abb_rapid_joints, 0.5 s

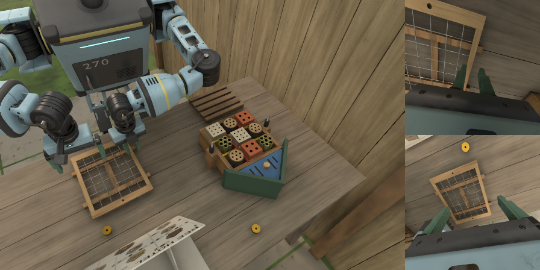R joints 128 38 -94 98 99 -91 60, 516 -184 1000, 0 0 -100, 0 -100 0, 110. L joints 110 9 -96 98 83 -85 -83, 427 -31 865, 1 1 -100, -13 99 1, 27. Torso joints 411. Base. Camera 1045 -68 1651, -56 29 -77, 43 90 2
T_ROB_R: MoveAbsJ [127.6,38.1,-94.4,98.3,99.4,-91.5,59.9], vmax, fine, tool0;
T_ROB_R: g_MoveTo 110.0;
T_ROB_L: MoveAbsJ [110.4,8.8,-95.5,97.9,83.0,-84.9,-82.7], vmax, fine, tool0;
T_ROB_L: g_MoveTo 27.2;
Set_torso [410.6];
Set_base [0.0,0.0,0.0];

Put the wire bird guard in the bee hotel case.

T_ROB_L: MoveAbsJ [109.9,7.7,-95.7,97.6,82.4,-84.4,-83.5], vmax, fine, tool0;
Set_base [0.1,0.0,0.0];
